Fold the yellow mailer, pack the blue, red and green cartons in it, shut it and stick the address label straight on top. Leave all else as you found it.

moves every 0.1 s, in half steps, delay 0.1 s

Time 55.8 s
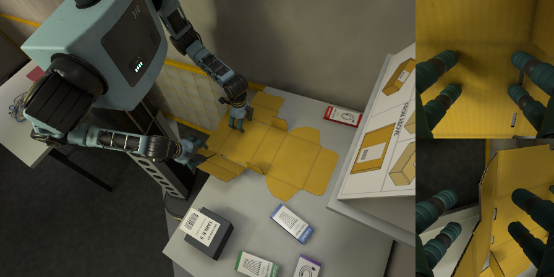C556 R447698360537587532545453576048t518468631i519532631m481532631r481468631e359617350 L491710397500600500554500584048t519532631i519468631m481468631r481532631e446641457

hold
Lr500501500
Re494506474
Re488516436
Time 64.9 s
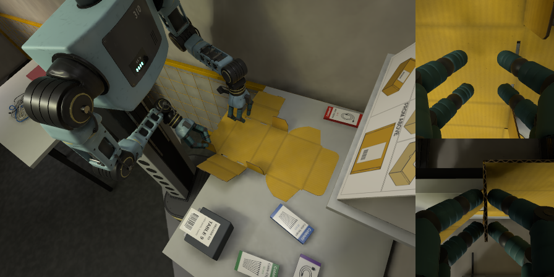C556 R452704374566563458554501584002t518492631i519510631m481510631r481492631e397643328 L492696397500599490556509582025t519518631i519477631m481482631r481521631e444640462

R499498498503500503500t500502499i500498499m500498499r500503499 L506474500471504498500t500495500i500505500m500504500r500495500
R507492495510500513500t500511494i500484492m500484492r500517491 L508474499471504498500t500495500i500505500m500504500r500495500
R513486490517500528500t500520488i500472482m500471481r500529480 L509478501471506498500t500495500i500505500m500504500r500495500
R522478485524500538500t500524484i500465474m500464474r500536473e505500457 L512478502471506498500t500495500i500505500m500504500r500495500
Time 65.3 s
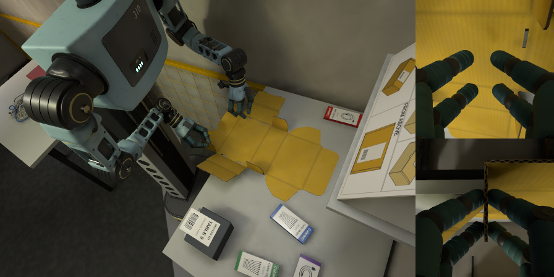C556 R452703373563567460554500584000t518494631i519508631m481508631r481494631e397643327 L493691397501596472558522578013t519512631i519483631m481486631r481515631e442638468

R527478481529500547500r500534474e510498455 L515480505471506498500t500495500i500505500m500504500r500495500
R534476476534502553500e515498457 L517482506471506498500t500495500i500505500m500504500r500495500
R539478474539502562500t500522486m500466475 L520484507471504498500t500496500i500505500m500499500r500495500
R545482472544502567500 L522486506471504498500i500505500r500495500
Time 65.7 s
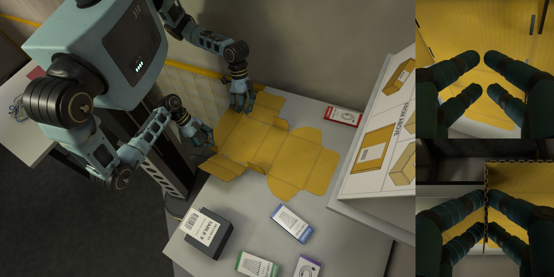C556 R457700370540588473554501584000t518495630i519508630m481507630r481495630e398643319 L495688398500590456561534571002t519506631i519488631m481491631r481509631e440635473

R548486468546500572500 L523486508473504498500i500505500r500495500
R550492468548500572500 L524488508473506498500i500506500
R550498468547500570500 L524488508473506498500t500494497i500509496m500508497r500493497
R546506469544502569500 L522490506473504498500t500490495i500513493m500514494r500489494
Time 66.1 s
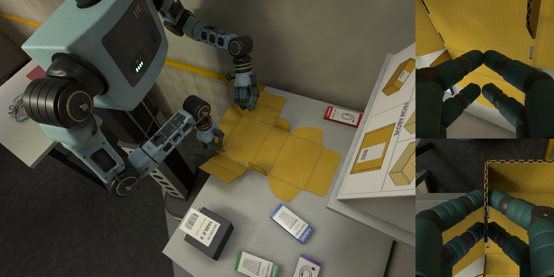C556 R464698366500600499554501584000t518495630i519508630m481507630r481495630e405643316 L500685399500582442564545563000t519505632i519492632m481488631r481504631e440632477

R545512472544502567500 L517492506478504498500t500496498i500505497m500506498r500497498
R539516474539502562500 L510500505487502499500m500504499r500498499
R536518477537500556500 L505506502i500504498m500503499r500498499
R529516480532500548500 L500516500
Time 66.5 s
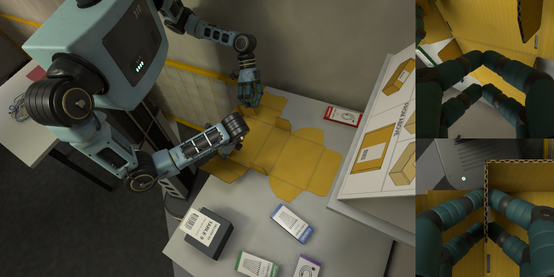C556 R471700361463590523554501584000t518495630i519508630m481507630r481495630e419642318 L503684400499574433565551555000t519504631i519492631m481491630r481504630e441632478

R522516485526500539500 L497522497
R515512488518502529500 L495524498
R508510493513500521500 L496524500t500498499
hold
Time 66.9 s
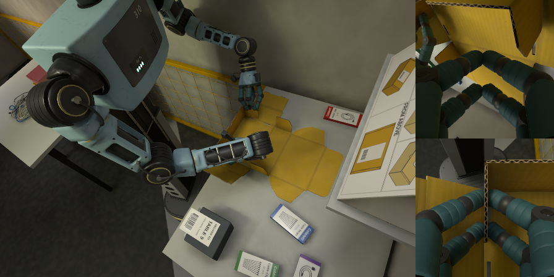C556 R475702359444575536554500584000t518495630i519508630m481507630r481495630e433639321 L503688399499574433565552555000t519504631i519492631m481491630r481504630e441632478

R501502497504500505500 Li500504498
R499500498
L497500499
R497500499
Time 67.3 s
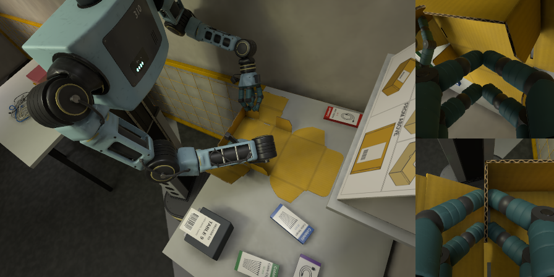C556 R475702359441572538554500584000t518495630i519508630m481507630r481495630e437637322 L503690400499574433565551555000t519505631i519492631m481491630r481504630e440632477

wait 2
R495500498
hold
R493500498
hold
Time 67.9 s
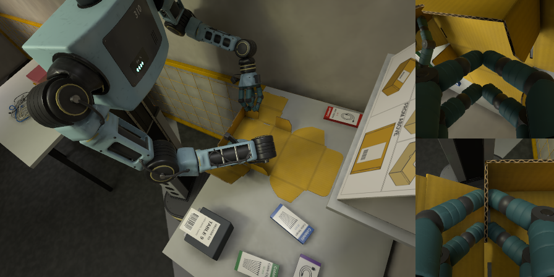C556 R475702359442572538554500584000t518495630i519508630m481507630r481495630e436638322 L503690400499574433565551555000t519505631i519492631m481491630r481504630e441632477

hold
R497500499
hold
L500502500e497506493
L506510500497500499500
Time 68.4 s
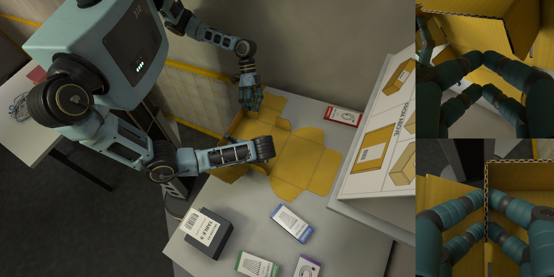C556 R474703359441572538554500584000t518495630i519508630m481507630r481495630e436638322 L503690400499574433565551555000t519505631i519492631m481491630r481504630e440632477

L509518501t500498499
L506522500501500502500i500503498
L504520499
L501514497504500505500
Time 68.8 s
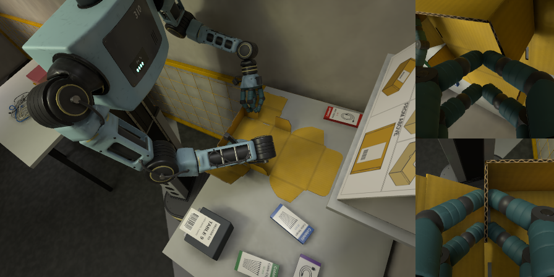C556 R474703359441572538554500584000t518495630i519508630m481507630r481495630e436638322 L504693400499574432565552555000t519504631i519491631m481491630r481504630e441634475

Rt500513493i500479488m500479488r500520488 L499510498t500497498i500508496m500508497r500493496
Rt500501499i500498499m500498499r500502499 L497508499t500489493i500523487m500522488r500479487
Rt500498500i500502500m500502500r500498500 Lt500482487i500534476m500533478r500469477
Rt500496500i500504500m500504500r500496500 Lt500482487i500534474m500533476r500468475
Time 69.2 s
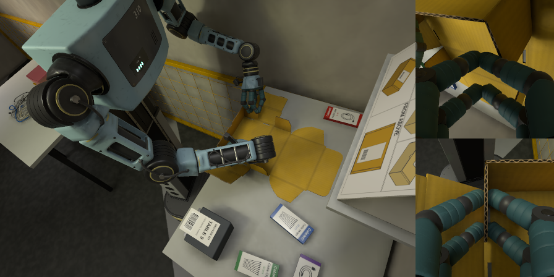C556 R474703359441572537554500584000t518494630i519509631m481508631r481493631e436638322 L505694400497575433564552556000t518501628i519491630m481493630r481503630e443634475

Rt500491500i500509500m500509500r500490500 Lt501488491i500528481m500526482r500475481
Rt500484500i500514500m500515500r500484500 Lt501495496i500519489m500517490r500483489
Rt500488500i500510500m500511500r500488500 Lt501501499i500509495m500507495r500493495
Rt500493500m500506500 Lt500506503i500500499m500499500r500501500
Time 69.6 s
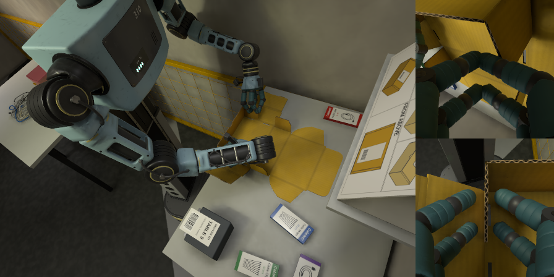C556 R474703359441572538554500584021t518482631i519519631m481519631r481482631e436638322 L505694399497575433564552556000t518501627i519491630m481493630r481503629e443634474

Lm500499500r500502500
Lt500499499i500512494m500511494r500490494
Lt501490492i500525483m500524484r500476483
Lt501486488i500531476m500530477r500470476
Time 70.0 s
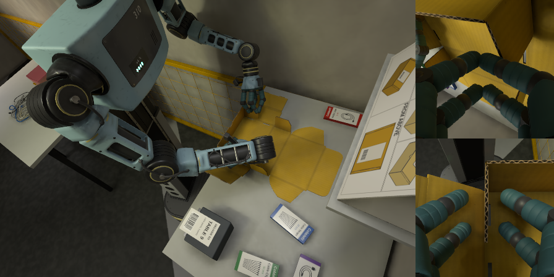C556 R474703359441572538554500584028t518478631i519522631m481522631r481478631e436638322 L505694400497575434564552556000t518502627i519490629m481492629r481504629e443634475

Lt501488491i500527480m500526481r500474480
Lt500495496i500518488m500517488r500482487
R505492496499500498500 Lt500516506i500490504m500493503r500507503
R522478489497500497500 Li500490504m500492503r500508503
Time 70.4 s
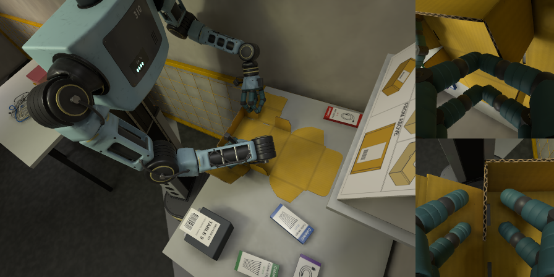C556 R474703359441572538554500584028t518478631i519522631m481522631r481478631e436638322 L505694400497575433564552556000t518502624i519492628m481493628r481503628e443634474

R546470475500502494500 Lt500515506i500490504m500492503r500508503
R572474454501508487500 Li500496502m500496502r500504502
R592484438505512481500 L500508500t500510505
R600490426508514476500 Lt500513505i500497500m500498501r500502501
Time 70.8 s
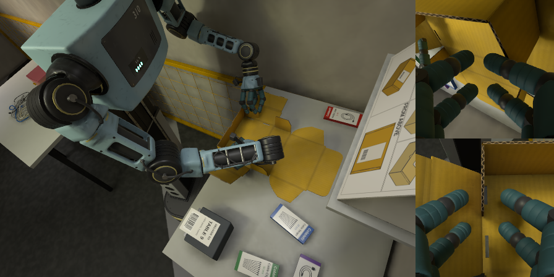C556 R483698354446575539556497583028t518478631i519522631m481522631r481478631e440636320 L504693400497575434564552556008t518507626i519483632m481485631r481511631e443634475

R601494424509516475500 Lt501504502i500511495m500510495r500490495
R601496424509516473500 Lt501495497i500526486m500525486r500476485
R584506441506514476500t500504500i500496500m500496500r500504500 Lt500487492i500536476m500534476r500467475
R550524474502510484500 Li500527482m500527481r500474480
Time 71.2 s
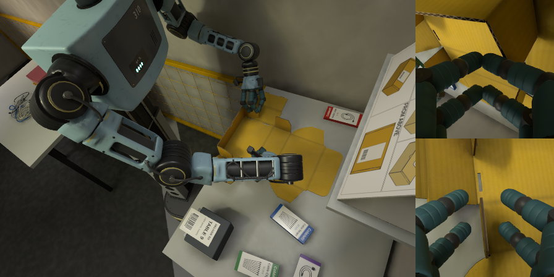C556 R501698341461579548562484577028t518478631i519522631m481522631r481478631e449629315 L505694400497575434564552556000t518504625i519493627m481493628r481503627e443634475

R515534500501506491500m500496500r500504500 Lt500493496i500522485m500523484r500478483
R497526510t500504500i500496500m500496500r500504500 Lt500499500i500514492m500515491r500486490
Ri500496500m500496500r500504500 Lt500506503i500505498m500506497r500495497
Rt500504500i500496500m500496500r500504500 Lt500511505i500495502m500496501r500504501
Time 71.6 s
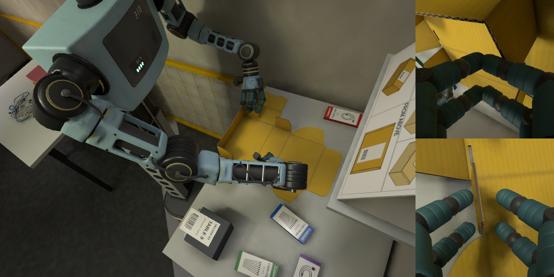C556 R505702340467580550564480574018t518483631i519518631m481517631r481483631e454625316 L505694400497575434564552556000t518504624i519493627m481493627r481504627e442634475

Rt500504500i500496500m500496500r500504500 Lr500503501
Rt500504500i500496500m500496500r500504500 Lt500501500i500510494m500511493r500489493
Rt500504500i500496500m500496500r500504500 Lt501492495i500525483m500525483r500475482
Rt500504500i500496500m500496500r500504500 Lt501490494i500525482m500526482r500475481
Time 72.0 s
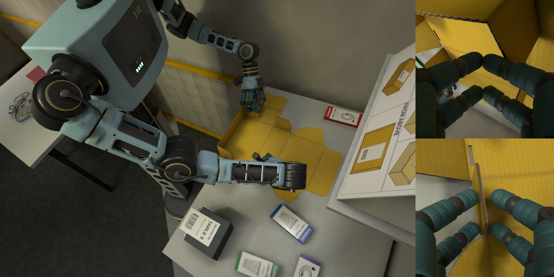C556 R505702340467580550564480574009t518488631i519513631m481513631r481487631e454625316 L504694400497575434564552556000t518505624i519493627m481492626r481504626e442634475

Rt500504500i500496500m500496500r500504500 Lt500492496i500522485m500523484r500478483
Rt500504500i500496500m500496500r500504500 Lt500497499i500515490m500517489r500484489
Rt500504500i500496500m500496500r500504500 Lt500504502i500507496m500508495r500493495
Rt500499500i500501500m500498500r500499500 Lt500510504i500497501m500499500r500502500
Rt500508496i500487494m500488494r500513494 Lt500515506i500489504m500491504r500509504
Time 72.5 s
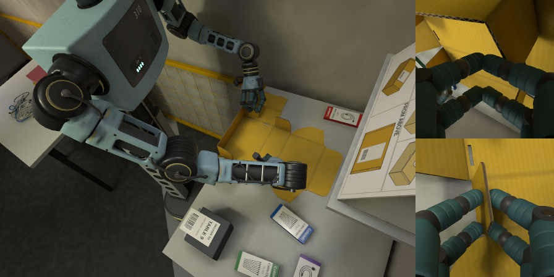C556 R505702340467580550564480574001t518492631i519509631m481509631r481491631e454626316 L505694400497575434564552556000t518504623i519494626m481493626r481503625e442634474

Rt500517490i500474484m500474484r500526484 Lt500507503i500501499m500502498r500498498
Rt500524485i500465475m500466474r500535474 Lt500496498i500517490m500518489r500483489
Ri500467476r500534475 Lt500489494i500528481m500528481r500473480
R498498501497500497500t500521487r500532476 Lt500491495i500522485m500523484r500477484
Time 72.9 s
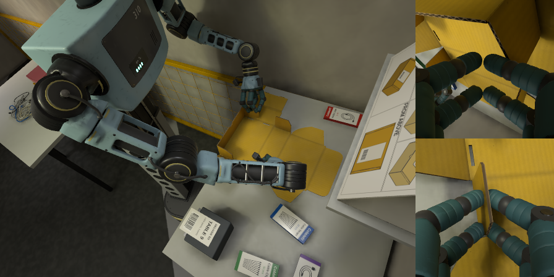C556 R505702340467580550564480574000t518494629i519507630m481507630r481494630e454625316 L504694400497575434564552556000t518506624i519493626m481492625r481504625e443634475

R493494505489498489500r500532477 Lt500494497i500518488m500520487r500481487
R486488508479496480500 Lt500500501i500510495m500512494r500489494
R479482513469494471500 Lt500506504i500501500m500503499r500498499
R471480518459494462500 Lt500512506i500492504m500493503r500507503
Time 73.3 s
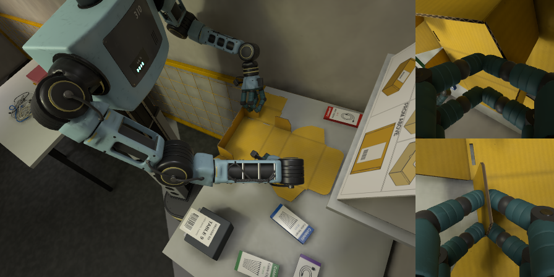C556 R505702340471585544562482576000t518494629i519507630m481507630r481494630e448630315 L505694400497575434564552556000t518505623i519494625m481493625r481503624e442634475

R465478525449494453500 Li500493503m500494502r500506502
R459480531443496447500 Lt501502501i500508495m500509495r500491495
R454484535439498443500 Lt501492496i500524484m500525484r500476484
R452490536437500439500 Lt500490495i500526483m500526483r500474483
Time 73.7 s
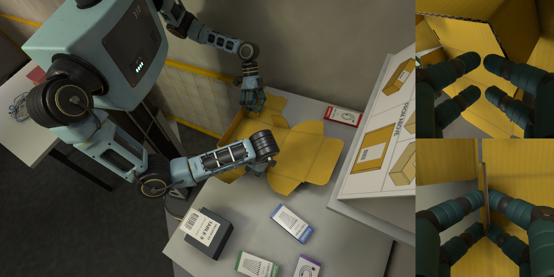C556 R500699343493598517555490583000t518494629i519506630m481506630r481493630e431638312 L504694399497575434564552556000t518506624i519490627m481490627r481507626e443634475

R452498536441502437500 Lt500492496i500521486m500522485r500478485
R451506534446502435500 Lt500497499i500514492m500516491r500485491
R454512531453500435500m500468476r500533475 Lt500503502i500506497m500507496r500494496
R457518528456498438500 Lt500509504i500497502m500498501r500502501
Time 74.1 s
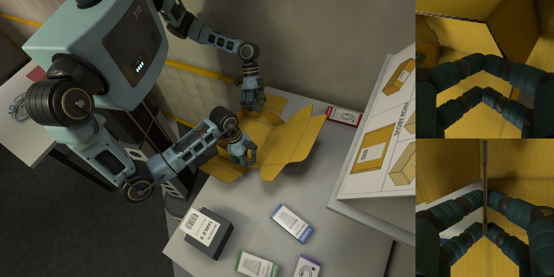C556 R493697348528594482555500584000t518494629i519506629m481506630r481493630e416642312 L505694400497575434564552556000t518504623i519494625m481493625r481503624e443634474

R463524525459498441500 Lt500514506i500488505m500490504r500510505
R468526521466498447500 Lt500507503i500501500m500502499r500499499
R475526518471498453500 Lt500496498i500517489m500518489r500483489
R482522514477498464500 Lt500489494i500528481m500528481r500473480
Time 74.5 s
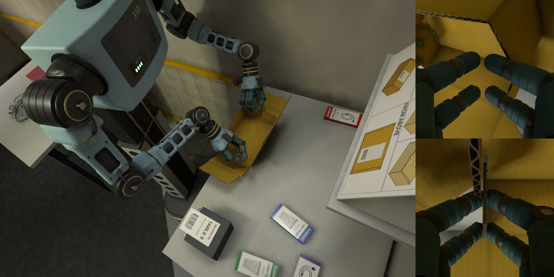C556 R486700352559571462555500584000t518494629i519506629m481506630r481493630e408643315 L504694400497575434564552556004t518507625i519488628m481488627r481508627e443634475

R487518510482498475500 Li500522485m500523485r500478484
R491514506487498484500 Lt501493497i500517489m500519488r500481487
Lt501500501i500509495m500511494r500489494
Lt500506503i500501500m500502499r500498499
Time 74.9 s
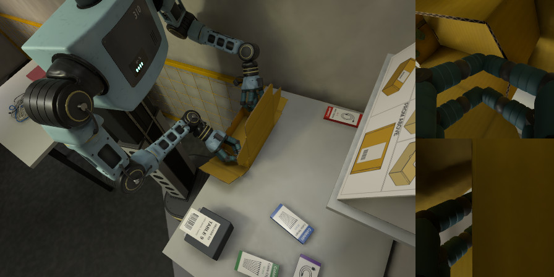C556 R484702354570555455554500584000t518494629i519506629m481505629r481493630e407643319 L504694400497575434564552556000t518505623i519495625m481493625r481503624e443634474

Lt500512506i500491504m500493504r500507504
Lt500511505i500493503m500494503r500506503
Lt500502501i500508495m500509495r500492495
Lt500491495i500524484m500525483r500476483
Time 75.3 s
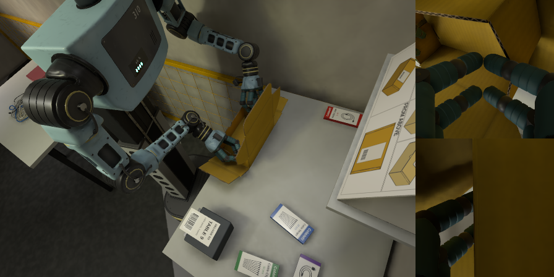C556 R484702354571554455554499584000t518494629i519506629m481505629r481493630e407643319 L504694400497575434564552556002t518507625i519489627m481489627r481508627e443634475

Lt500489494i500526483m500526482r500474482
Lt500491496i500520487m500522486r500479485
Lt500496498i500515491m500517490r500484489
Lt500502502i500507497m500508496r500492496
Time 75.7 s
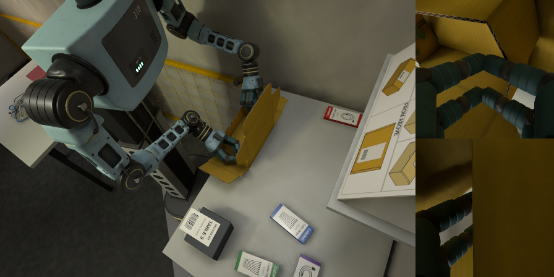C556 R484702354571554455554499584000t518494629i519506629m481505629r481493630e407643319 L504694400497575434564552556000t518505623i519495624m481493625r481503624e443634474

Lt501508504i500498502m500500501r500501501
Lt501514506i500488505m500490504r500510505
Lt500504502i500503498m500504497r500496497
Lt500494497i500519488m500520487r500481487
Rt500521488m500469477r500534474 Lt500489494i500527482m500527482r500474481
